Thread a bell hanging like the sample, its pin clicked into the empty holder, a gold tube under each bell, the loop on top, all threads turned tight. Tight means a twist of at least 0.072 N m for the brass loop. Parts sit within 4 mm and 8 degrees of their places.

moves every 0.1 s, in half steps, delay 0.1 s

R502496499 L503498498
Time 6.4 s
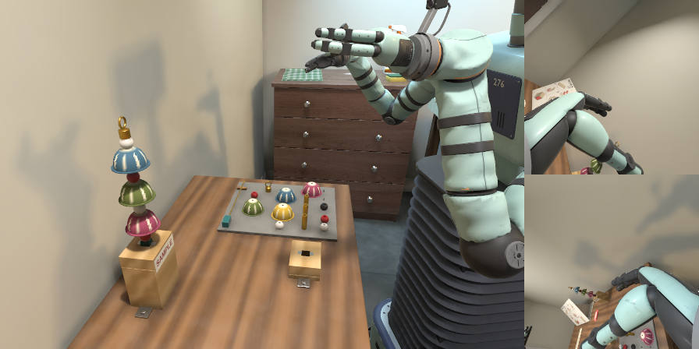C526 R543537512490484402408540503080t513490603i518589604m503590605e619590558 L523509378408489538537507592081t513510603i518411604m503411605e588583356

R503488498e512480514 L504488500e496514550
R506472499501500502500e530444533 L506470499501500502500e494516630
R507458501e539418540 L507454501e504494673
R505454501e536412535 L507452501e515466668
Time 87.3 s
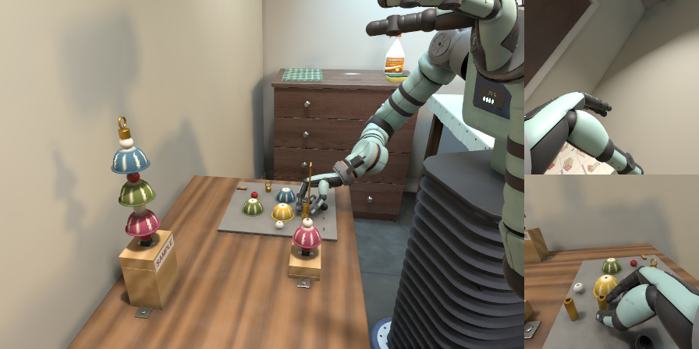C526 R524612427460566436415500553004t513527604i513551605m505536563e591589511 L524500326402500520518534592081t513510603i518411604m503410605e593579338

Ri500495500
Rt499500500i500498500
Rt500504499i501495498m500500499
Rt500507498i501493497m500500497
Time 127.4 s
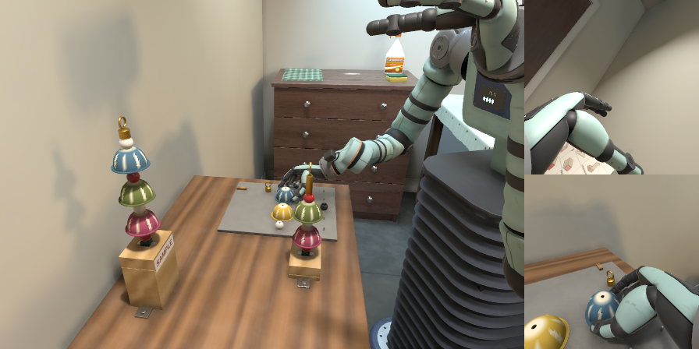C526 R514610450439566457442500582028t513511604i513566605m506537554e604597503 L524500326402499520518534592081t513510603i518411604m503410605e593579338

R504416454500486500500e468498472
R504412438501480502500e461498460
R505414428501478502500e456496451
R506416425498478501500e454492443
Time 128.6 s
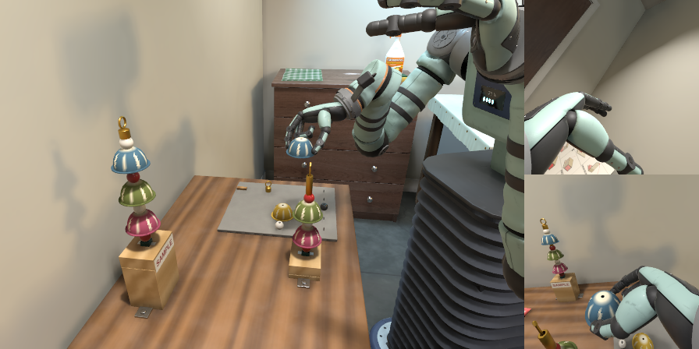C526 R518560406463566435413500550028t513511604i513566605m506538553e573584473 L524500326402500520518534592081t513510603i518411604m503410605e593579338

R509480419498488501500e479470455
R507508439e490486478
R504528463498496501500e497498499
R503538485e502506515
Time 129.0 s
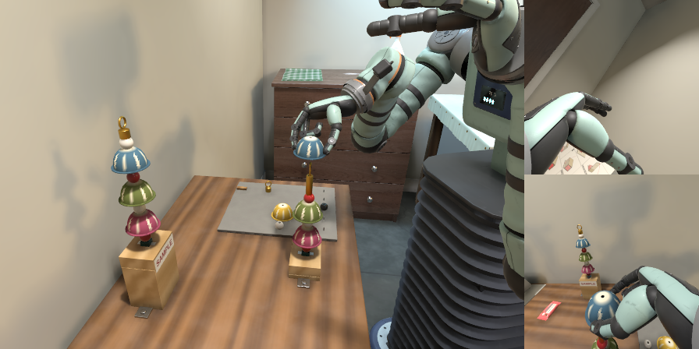C526 R520556389469566432409499541028t513511604i513566605m506538553e568577463 L525500326402499520518534592081t513510603i518411604m503410605e593579338

R502536499e505510520
R502520503e502506515
hold
hold
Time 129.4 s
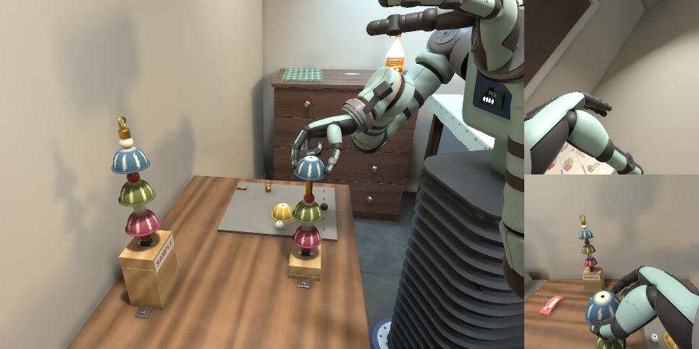C526 R520563387469566431409499540028t513511604i513566605m506538553e569579466 L525500326402499520518534592081t513510603i518411604m503410605e593579338

hold
R502500503
R502504503
R502506503
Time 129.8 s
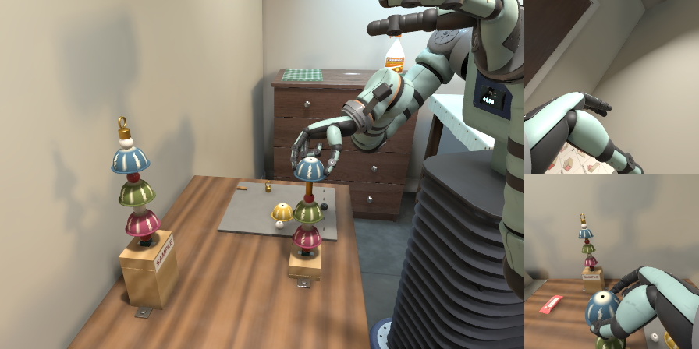C526 R520564387469566431409500540028t513511604i513566605m506538553e569579467 L525500326402499520518534592081t513510603i518411604m503410605e593579338

R502508503
R501508502
R501508502
R502506503
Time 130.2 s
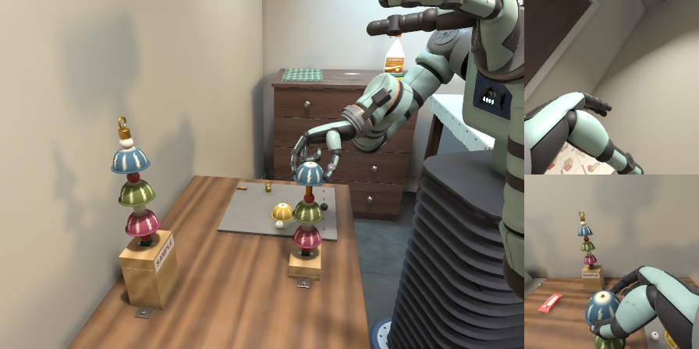C526 R520566387469566431409500540028t513511604i513566605m506538553e570580468 L525500326402499520518534592081t513510603i518411604m503410605e593579338

hold
hold
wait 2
R503504501
R503510501
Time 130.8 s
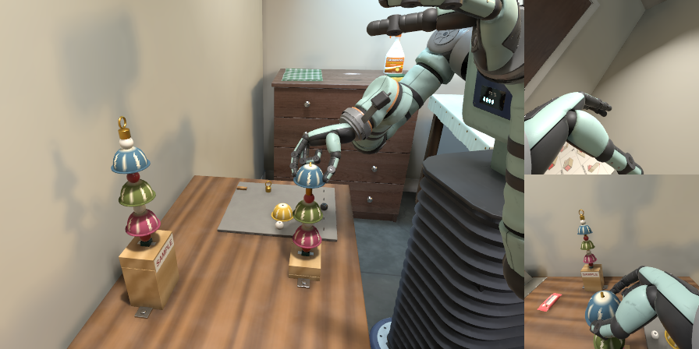C526 R520567387469566431409500540028t513511604i513566605m506538553e570580468 L525500326402499520518534592081t513510603i518411604m503410605e593579338

R502514503
R502514503t500506500i500493500
R502506503t500502500i500498500
Rt500499500i500501500
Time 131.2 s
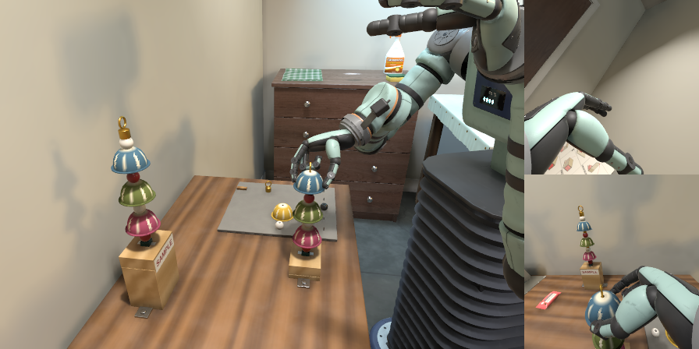C526 R520570387469566431409500540028t513511604i513566605m506538553e571581470 L525500326402499520518534592081t513510603i518411604m503410605e593579338

R502494503t500499500
Rt500498500i500502500
R504496502t500498500i500502500
R504496502t500495500i500506500m500500501
